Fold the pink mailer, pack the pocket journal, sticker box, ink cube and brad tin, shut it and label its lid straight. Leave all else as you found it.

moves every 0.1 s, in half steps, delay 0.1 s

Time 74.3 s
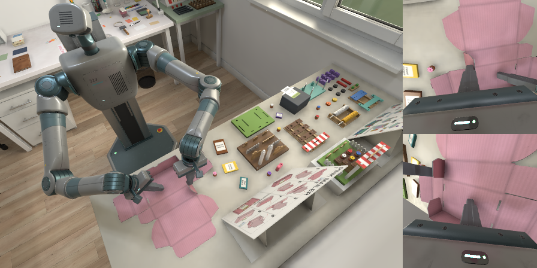C553 R436733349545585527428552454000e328705347 L468723348487599491416484448000e495663437

L465554479
L480554487
L490544492498500502500
L496532496
hold
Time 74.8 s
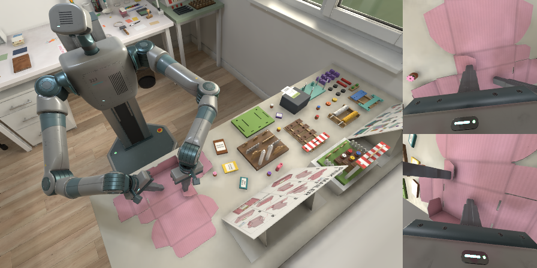C553 R436733349545585527428552454000e328705347 L463731345482598489417479449000e493669435

L500504500
L506478504
L508448506
L506422504498500504500
L500414500496500506500
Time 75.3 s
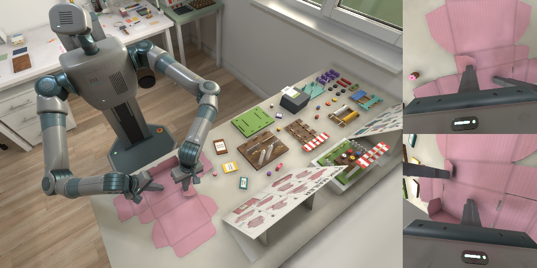C553 R436733349545585527428552454000e328705347 L464728346482598489417479449000e494668436

L498436498496500506500
hold
hold
hold
hold
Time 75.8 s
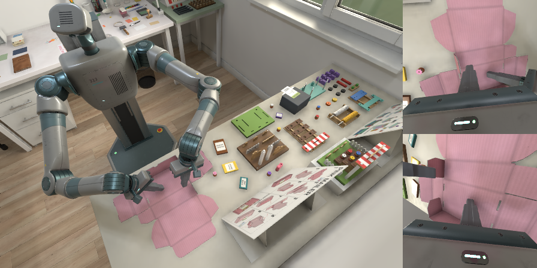C553 R436733349545585527428552454000e328705347 L464718346480597487417476449000e495663437

hold
L500500500
hold
L500502498
hold
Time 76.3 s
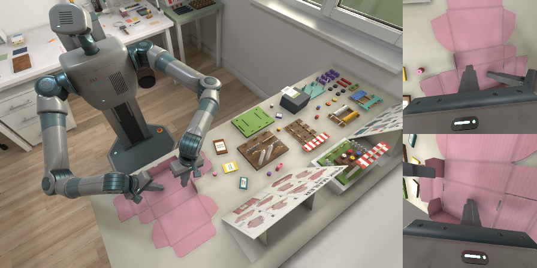C553 R436733349545585527428552454000e328705347 L463718346480597487417476449000e495663437

hold
hold
hold
R498514502498502506500 L465500523492502512500e523514531
R500490500498504506500 L431502546485502524500e542536559
R500474500 L404512567481502533500e553556580
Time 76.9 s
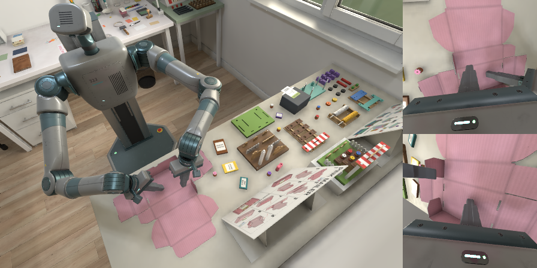C553 R436733349544586527428552454000e328704347 L461718347477596486418473450000e495663437

R494456500 L394524573481502535500e547570583
R466430493496502506500 L402548567485500530500
R432412490492500510500 L418566555487500524500
R402410503491500516500 L445568536
R387420526489500518500 L471558519
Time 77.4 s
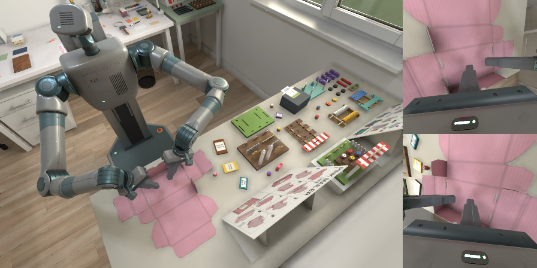C553 R431722348541588524424547454000e328699344 L444726358460588475425453455000e504675452

R380438556489500520500e433440472 L486556508
R378460576489500520500e423434472 L496558506
R385496590491500518500e417444479 L498546504
R397534589494500514500
R426582566
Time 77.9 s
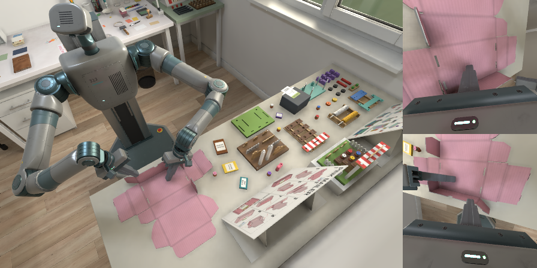C553 R409713359530594516419534451000e315687338 L442733360457586473426449456000e504682455

R455612539 L500538504
R472606513502498504500
R476578493
R471542469 L498538504504500498500
R466520445
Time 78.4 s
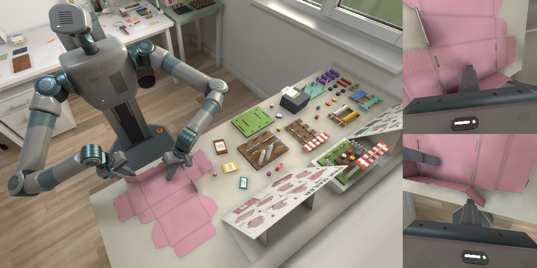C553 R400730365527595516419531451000e304693341 L442733360456586473426449456000e504682456

R476508425
R495506414
R523502415
R548500424
R568498446
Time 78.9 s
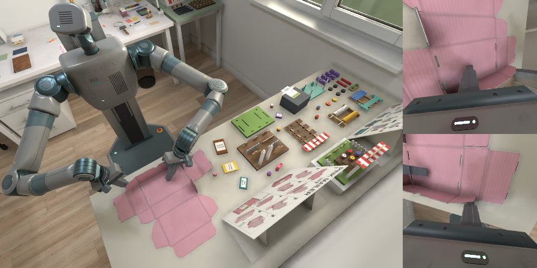C553 R398732351527595516419531451000e298692341 L442733360456586473426448456000e504683456

R583498467
R588498495
R585500521
R569500542
R552500554
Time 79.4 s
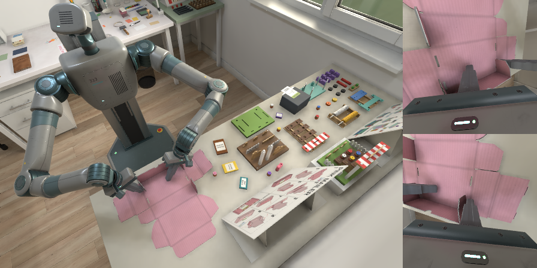C553 R413732347526595516419531451000e313692340 L442733360456586473426448456000e504683456

R532500555
R516500548
R502500512
R491500472
R472500445
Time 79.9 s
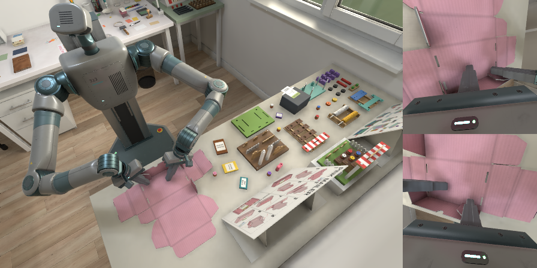C553 R418732355527595516419531451000e320693341 L442733360456586473426448456000e504683456

R452498437
R425484460498500506500
R408466489494500510500
R419460523492500512500
R439464546492500512500
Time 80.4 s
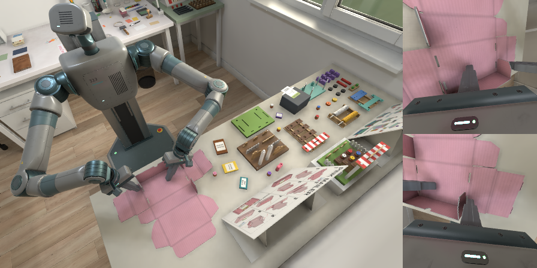C553 R405728348524596514418527450000e309689339 L442733360456586473426448456000e504683456

R462472561494500510500
R478476565496500510500
R506480562496500510500e540472491
R532484551496500510500e564464490
R543490525496500508500e564466492
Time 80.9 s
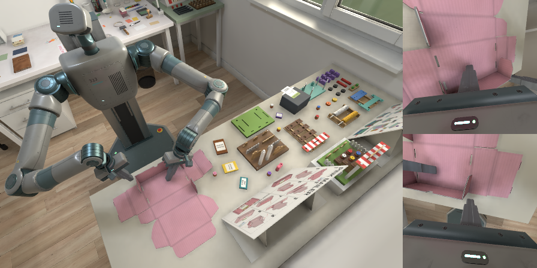C553 R402723360517598510416520450000e312684337 L442733360456586473426448456000e504683456

R534496499
R493500478498500506500
R455504465496500508500
R434510440494500510500
R435514414494500510500
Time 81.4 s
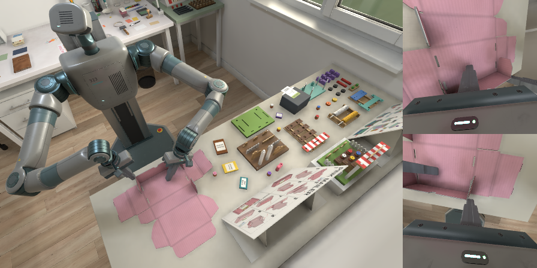C553 R402723358513599508415515449000e315681337 L442733360456586473426448456000e504682456

R441518392492500512500
R444520380492500512500
R446520378492500512500
R446522378492500512500
R450534388492500510500
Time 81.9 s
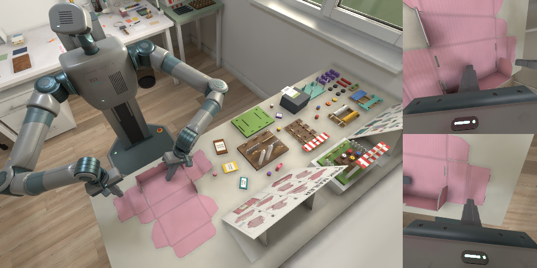C553 R391726337506600504414507449000e305679336 L442733360456586473426448456000e504682456

R459546403492500510500
R472546433
R487536464
R502522490
R512512504
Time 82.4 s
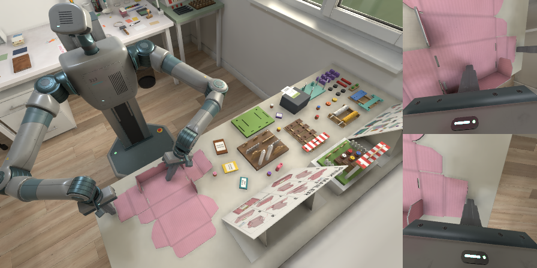C553 R384733322500600501414501449000e302679337 L442733360456586473426448456000e504682456

hold
hold
hold
hold
R506498500
R508492500500498500500
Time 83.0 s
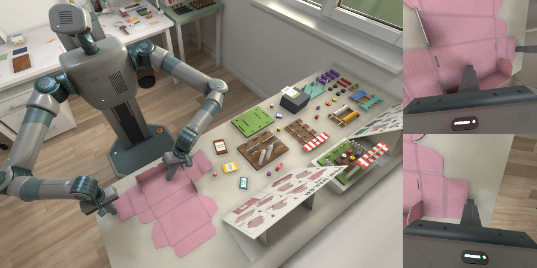C553 R385734323500600500414500449000e303679337 L442733360456586473426449456000e504682456

R510480502
R512468502
R518458505
R524450511e520466491
R533448517e522458491
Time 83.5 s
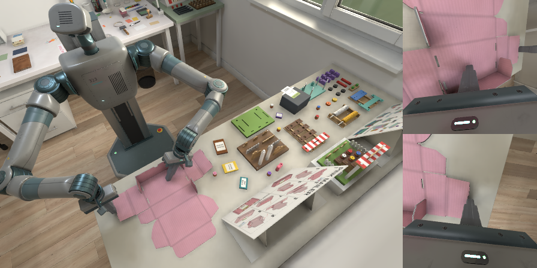C553 R386729323499600500415499448000e305676336 L442733360456586473426449456000e504682456

R543450523e530454491
R551456528e538450491
R557462528e542452493
R556464514e544456495
R556464494
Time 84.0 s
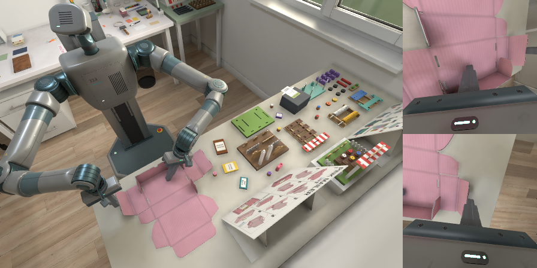C553 R394719327499600500415499448000e312666334 L442733360456586473426449456000e504683455

R559478460
R562498436
R564526426 L500538504
R562552430
R552578448
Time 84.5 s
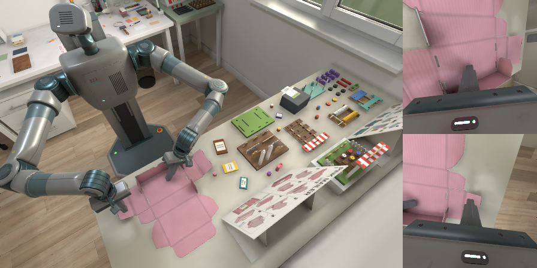C553 R405719319500600501415500448000e321664334 L442733360456586473427448456000e504683456

R537594467
R521584483
R512560494
R512532502
R514514506
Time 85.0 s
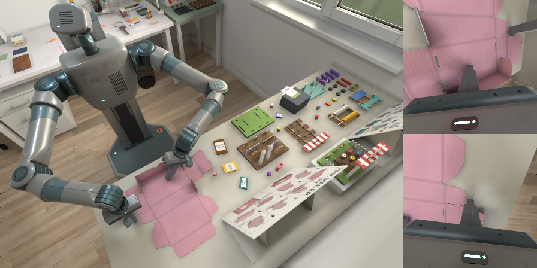C553 R411734313500600500415500448000e330671336 L442733360456586473427448456000e504683456

R514504508
R514500508
R512496506
R510490506
R512480508
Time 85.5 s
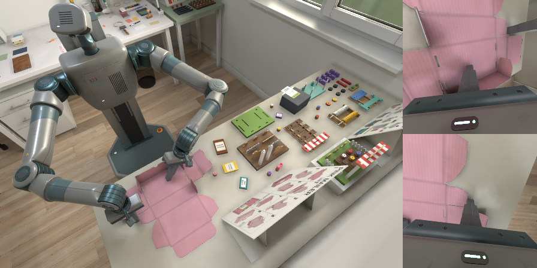C553 R412734314499600499414499448000e331671336 L442733360456586473426449456000e504683456

R514468508
R518458511
R524452515
R535452521
R543454527
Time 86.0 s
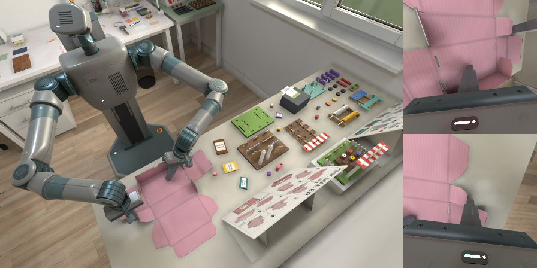C553 R413727315499600499414499448000e332668336 L442733360456586473426449456000e504682456

R553462532506500492500
R561472538508498486500
R565488540511498482500
R563496538513500480500
R561508538513500480500
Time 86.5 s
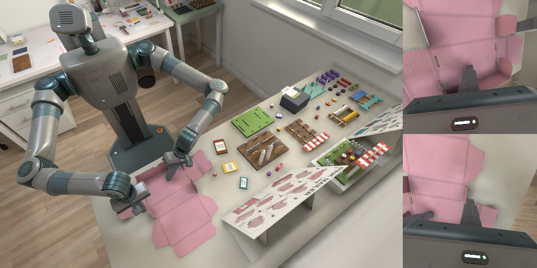C553 R425720322506600504415507448000e339665337 L442733360456586473427448456000e504683456

R559522536511500480500
R553538532509500484500
R547548529508500486500
R535554521
R522554513504500494500
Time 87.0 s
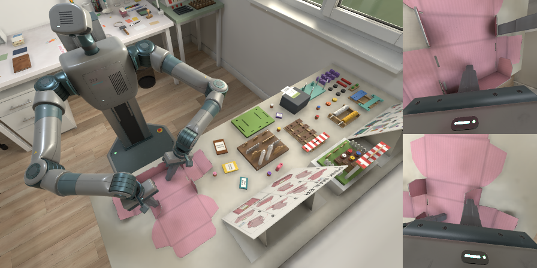C553 R434726327516598510416519449000e341670339 L442733360456586473427448456000e504683456

R510544506502500498500
R504532502
hold
R500504498
R494478496
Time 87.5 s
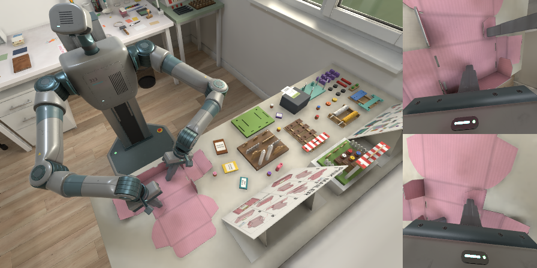C553 R436732329518598511417521449000e342674340 L442733360456586473427448456000e504683456

R490446492500500502514
R483408481498500514510
R481392471497498526530
R481416461501498536500
R483450455507498538500
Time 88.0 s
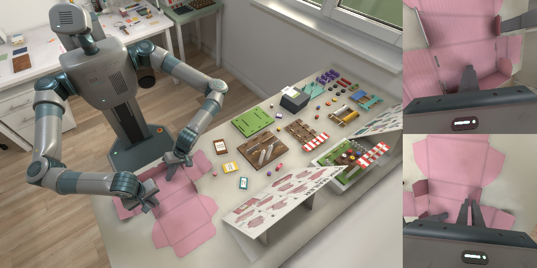C553 R434719326511599510416514448010e344667339 L442733360456586473427448456000e504683456

R480482449513498536500
R483494455515498530500
R487500468511498520500
hold
hold
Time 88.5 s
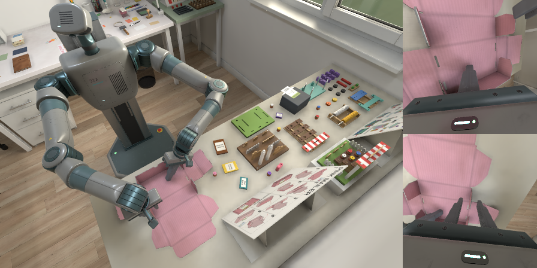C553 R431715318490598518415501448044e364657347 L442733360456585473427448456000e504683456

hold
hold
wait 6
R500504498
hold
hold
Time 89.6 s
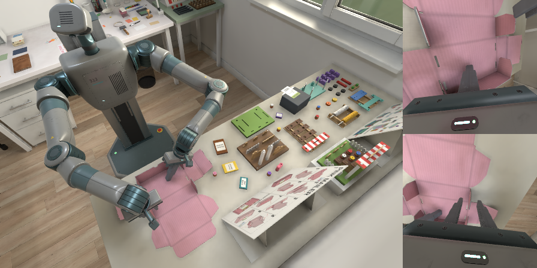C553 R431715317490598518415500448044e364657347 L442733360456585473427448456000e504683456

hold
hold
R496520504
R494538506500502500500
R492556510
R494558508
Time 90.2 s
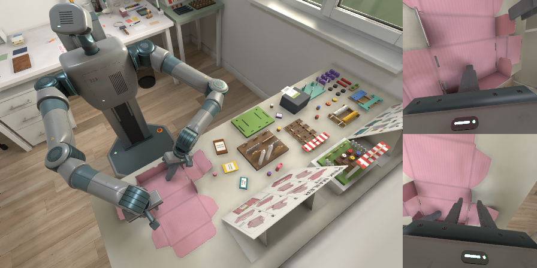C553 R430719318489598518415500448044e364658347 L442733360456585473427448456000e504683456

R496544508
hold
hold
R498504500500500500492
hold
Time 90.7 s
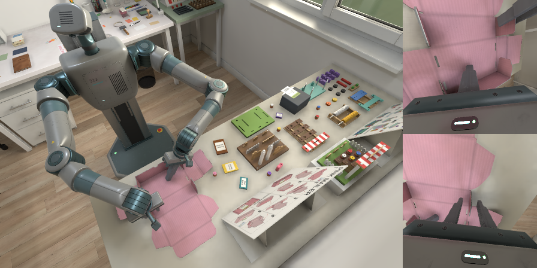C553 R430725319490598518414500448044e362663346 L442733360456585473427448456000e504683456

R498502498500500500492
hold
R500500498500500500492
hold
R500500500500500500492
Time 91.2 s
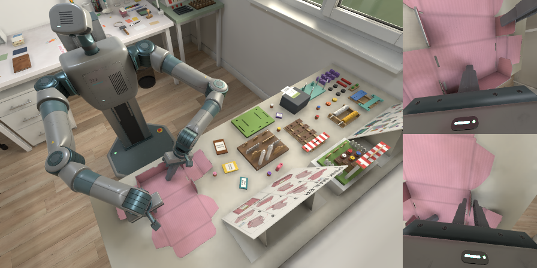C553 R430725319490598518414500448020e361663346 L442733360456585473427448456000e504683456

hold
R500502500500500500495
hold
R500502500500500500497
hold
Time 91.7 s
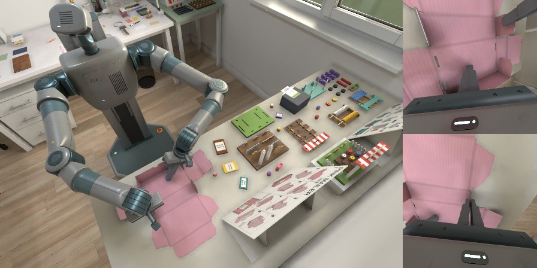C553 R430725319490598518414500448002e361663346 L442733360456585473427448456000e504683456

R498500500
R496496502488500492500
R494492506476500487500
R488488512465500479500
R485484516461500475500
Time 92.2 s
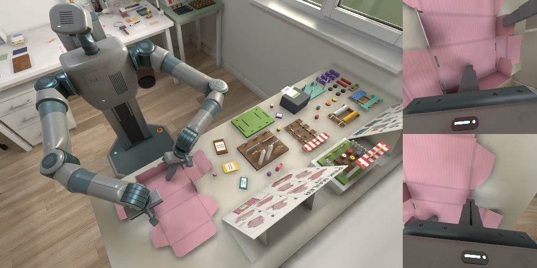C553 R429725320493599510414500448002e357663344 L442733360456585473427448456000e504683456

R481484525459500473500
R479484531459500475500
R475488537459500475500e411512479
R473492543461498475500e421516484
R473496547463498477500e436522490
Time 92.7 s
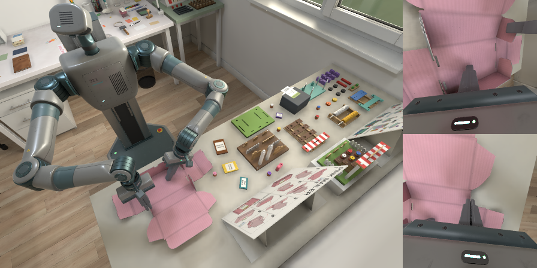C553 R427722323512597479414500449002e336664337 L441733360455585473426448457000e504683456

R474502549465496479500
R476510551471496483500
R478518553480496487500
R478526551488494492500
R479534547
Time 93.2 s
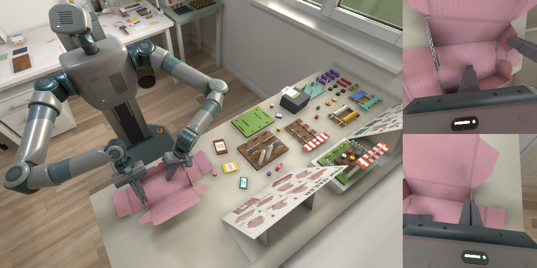C553 R422722330526586455413501450002e324669335 L441733360456586473426448456000e504682455

R483538541
R487540534
R491538528
R493536522
R495532518
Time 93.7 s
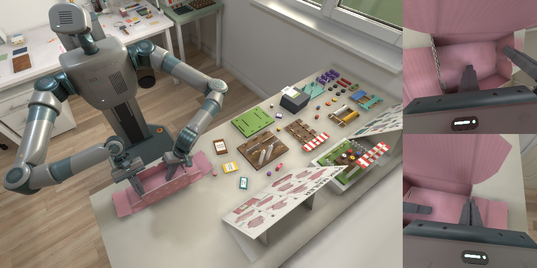C553 R419725335528584453414500449002e322672335 L441733360456586473426448457000e504683455

hold
hold
hold
R502518506
hold
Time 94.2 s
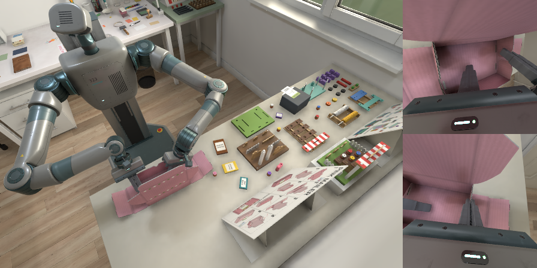C553 R418727337528584453414500449002e322673336 L441733360456586473426448456000e504683455

R502516506506498504500
R500514504498498500500 L500518502504504496500
R498508502490500494500 L502496500504510496500
R498506502488500492500 L502476500
L504458500
L520428511502504488500
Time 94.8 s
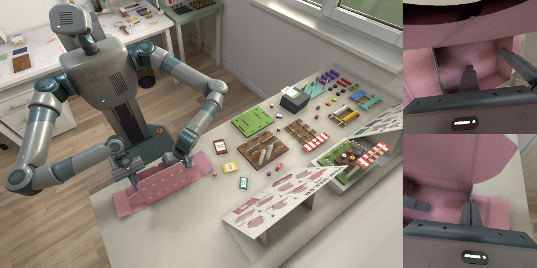C553 R418727337530581449414500449002e321674336 L442732359456587476424450458000e503682454

L543398527503502476500
L577398546505500464500
L608416559509500458500
L632444566511498458500
L646466569513498458500
